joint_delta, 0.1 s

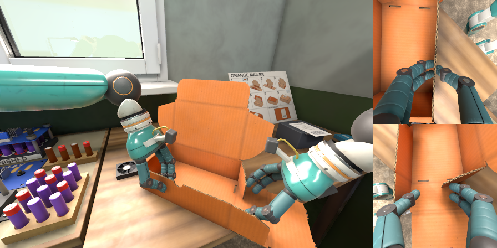R joints 34 38 -28 108 59 -72 61, 441 -93 44, 18 54 -83, 95 -31 0, 58, tips 0 -39 145, 12 36 146, -12 37 147. L joints 61 49 -57 97 82 -73 35, 441 109 50, -11 -34 -93, -95 30 0, 0, tips 0 7 144, 12 -7 146, -12 -7 145. Torso joints 458. Base. Head 9 24. Camera 197 15 319, 90 15 -40, 16 -99 0

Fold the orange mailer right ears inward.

R527465477487470494526501t500500500i500499500m500500500 L497494495491494503496500t500478487i500518492m500516492 B500500500
